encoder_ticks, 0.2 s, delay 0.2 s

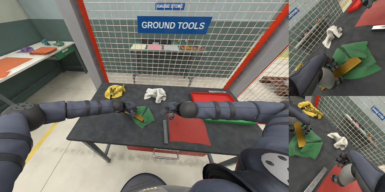R joints 63 73 -88 137 30 -72 83, 425 -263 957, 0 0 -100, 99 -13 0, 30, tips 15 24 124, 21 69 125, 4 69 125, -13 70 122, -28 72 109. L joints 82 16 -115 86 55 -32 46, 550 -43 875, 0 0 -100, -68 74 0, 26, tips 17 -28 124, 21 -69 126, 4 -68 126, -12 -68 121, -28 -63 109. Torso joints 765. Base. Head -15 45. Camera 130 -21 1479, 68 -18 -71, -26 -97 0
2770,2873,1047,3602,2386,1229,2989,30,15,24,124,21,69,125,4,69,125,-13,70,122,-28,72,109,2985,2234,742,3024,2669,1687,2574,26,17,-28,124,21,-69,126,4,-68,126,-12,-68,121,-28,-63,109,765,0,0,2048,1878,2560

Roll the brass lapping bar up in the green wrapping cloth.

2770,2874,1046,3604,2384,1228,2991,30,15,24,124,21,70,125,4,70,125,-13,70,122,-28,72,109,3006,2255,745,3044,2690,1678,2564,11,19,-61,111,20,-48,119,5,-57,122,-12,-64,120,-28,-63,109,766,0,0,2048,1879,2561
